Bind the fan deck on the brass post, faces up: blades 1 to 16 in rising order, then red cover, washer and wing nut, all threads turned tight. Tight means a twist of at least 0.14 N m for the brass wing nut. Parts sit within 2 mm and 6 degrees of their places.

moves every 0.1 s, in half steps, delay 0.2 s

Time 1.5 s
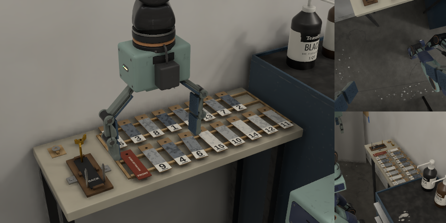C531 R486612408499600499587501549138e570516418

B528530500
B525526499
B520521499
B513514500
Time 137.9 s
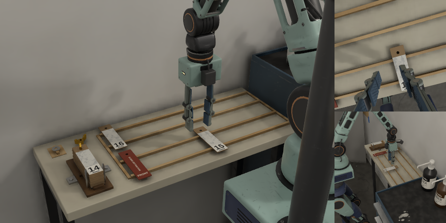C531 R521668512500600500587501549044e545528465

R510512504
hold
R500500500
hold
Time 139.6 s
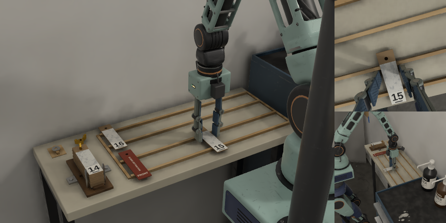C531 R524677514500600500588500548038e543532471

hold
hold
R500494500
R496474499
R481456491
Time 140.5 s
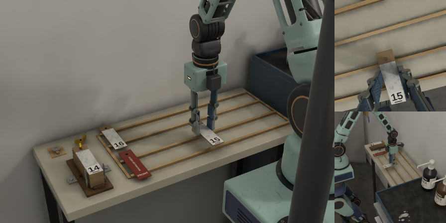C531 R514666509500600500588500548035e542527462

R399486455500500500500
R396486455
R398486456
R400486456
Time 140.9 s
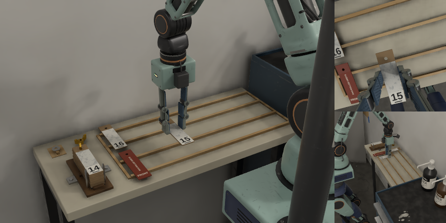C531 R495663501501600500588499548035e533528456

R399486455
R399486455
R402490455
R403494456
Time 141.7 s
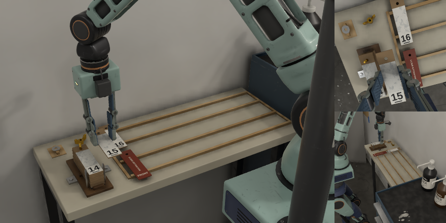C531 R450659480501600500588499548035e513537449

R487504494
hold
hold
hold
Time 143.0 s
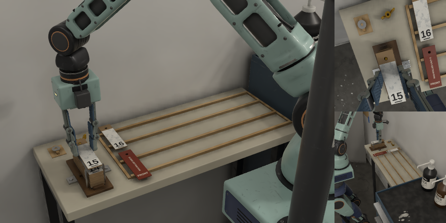C531 R446663478500600500588500548035e510540449

R500510500
R500512500
R500510500
hold
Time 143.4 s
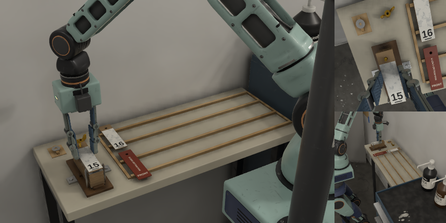C531 R446666478500600500588500548035e509542449

R500502500
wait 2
R500502500500500500510
R500502500500500500509
hold
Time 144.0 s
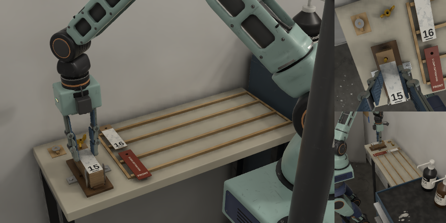C531 R446666478500600500588500548035e509542450

hold
R500492500
R503474500
R513460509
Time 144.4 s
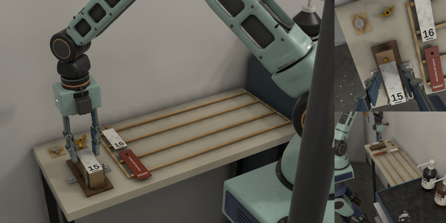C531 R446666478500600500588500548044e509542449

R539462528
R550474552
R541494578
R522514596
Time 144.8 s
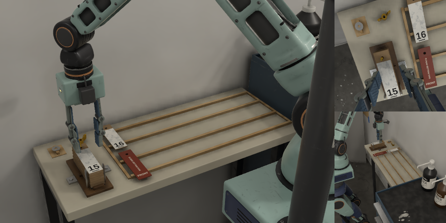C531 R451659482500600500588500548044e515536450

R509524606
R503528600
R504538590
R505544573
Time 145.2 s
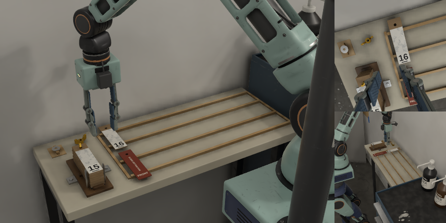C531 R455662503500600499588500548044e514544462

R505542549
R502530525
R499514510
R500504503
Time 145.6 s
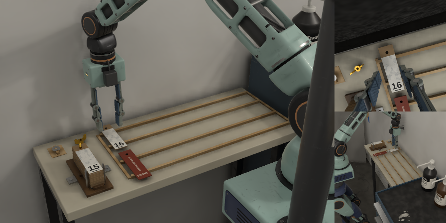C531 R456671517500600499588500548044e512552470

hold
hold
R500512500
R498522499
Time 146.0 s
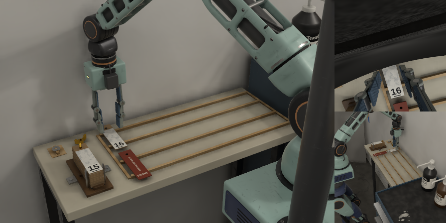C531 R456672517500600500588500548044e512552470

R498526499
R500522500
hold
R500504500
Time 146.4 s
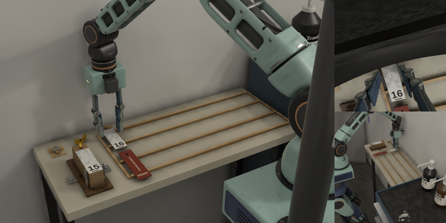C531 R456676517500600500588500548044e510555471

hold
hold
R500500500500498500482
hold
hold
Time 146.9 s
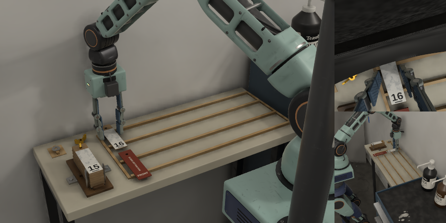C531 R456677517500600500588500548044e510555471

hold
hold
hold
R500496500
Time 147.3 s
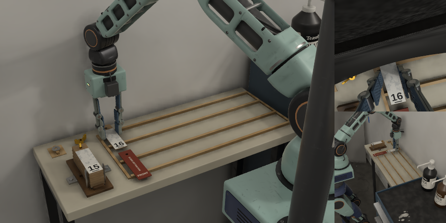C531 R456677517500600500587500549035e510555471

R500478500
R500456497
R501434480
R503424457
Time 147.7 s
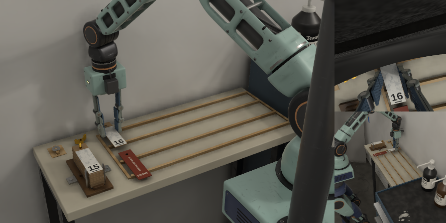C531 R456672517500600500587500549035e512552470

R503440426501502498500
R504466400
R498482390
R487488396
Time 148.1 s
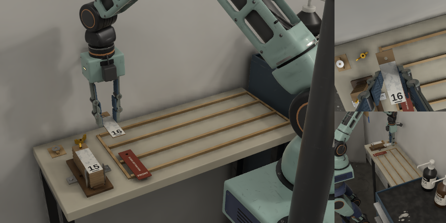C531 R457659499500600501588500548035e516540459

R465496406
R448504423
R451510450
R465512470
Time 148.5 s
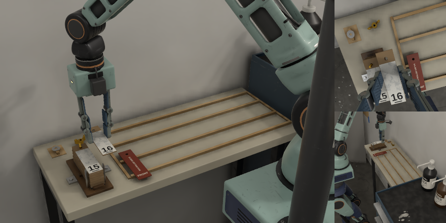C531 R450658482500600501588499548035e514537449

R484506488
hold
hold
hold
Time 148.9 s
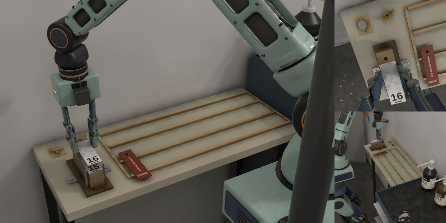C531 R446660478500600500588499548035e511539448

R500502500
R500504500
R500506500
R500510500
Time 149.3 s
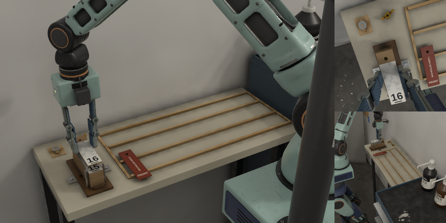C531 R446660478500600500588500548035e511539448

R500512500
R500512500
R500510500
R500510500
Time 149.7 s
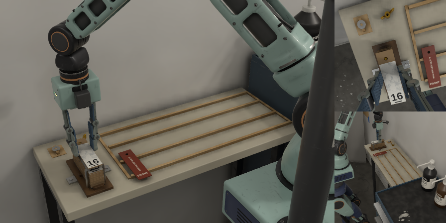C531 R446663478500600500588500548035e510540448

R500512500
R500512500
R500510500
hold
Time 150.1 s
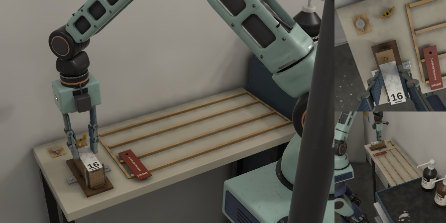C531 R446665478500600500588500548035e509541449

hold
R500502500500500500510
R500502500500500500509
hold
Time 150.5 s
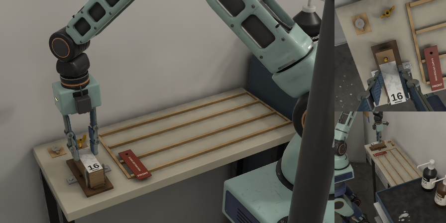C531 R446666478500600500588500548042e509542449

hold
R500496500
R504480501
R516470503
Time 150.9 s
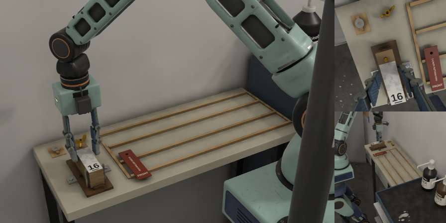C531 R446665478500600500588500548044e509542449

R542474513
R567490521
R583510524
R585526524
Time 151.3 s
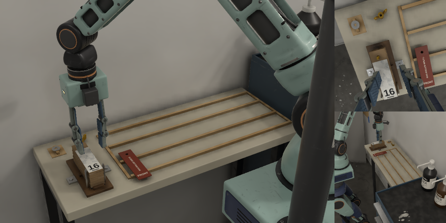C531 R454661480500600500588500548044e515536449

R578536523
R562540520
R542536513
R524528505
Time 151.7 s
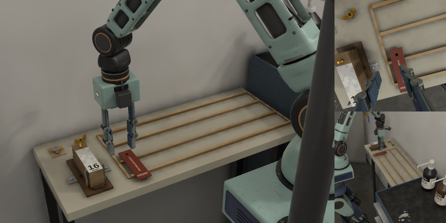C531 R471668485500600500588500548044e521533452

R510514504
hold
hold
hold
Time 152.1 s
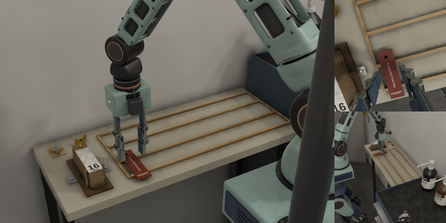C531 R474672486500600500588500548044e520534454

R500510497
R500522497
R501526498
R500522500
R500512500
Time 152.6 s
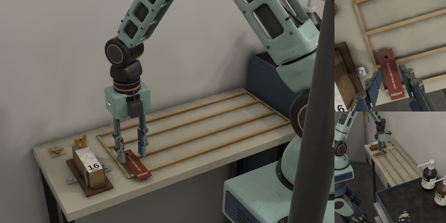C531 R474675486500600500588499548044e519536455

hold
hold
hold
R500500500499498502482
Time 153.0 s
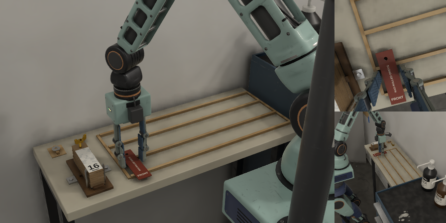C531 R474677486500600500588500548044e518537456

hold
R500500500500500500500
hold
hold
hold
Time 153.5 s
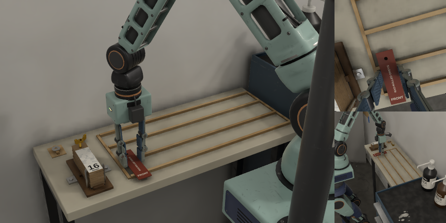C531 R474677486500600500588500548035e518537456

R500492500
R500476500
R498454499
R494434500
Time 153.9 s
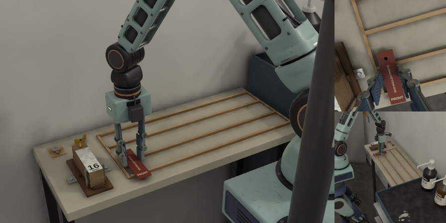C531 R474675486500600500587500548035e519536455

R479428500
R453438496
R428458491
R417482483
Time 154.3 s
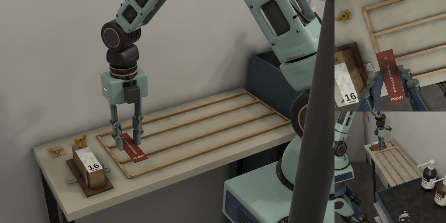C531 R467659485500600500587500548035e523531451

R417498476500502500500
R424504471
R441508473
R463510481
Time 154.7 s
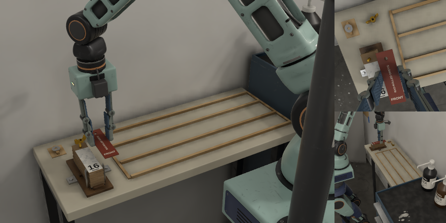C531 R451658480501600500588499548035e514537449

R479508490
R493504496
hold
hold
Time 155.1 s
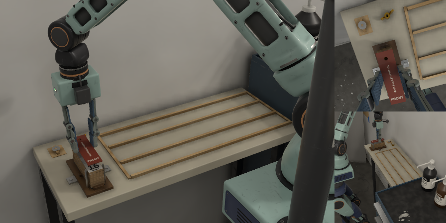C531 R446660478500600500588500548035e511539448

hold
R500502500
R500506500
R500510500
R499510502
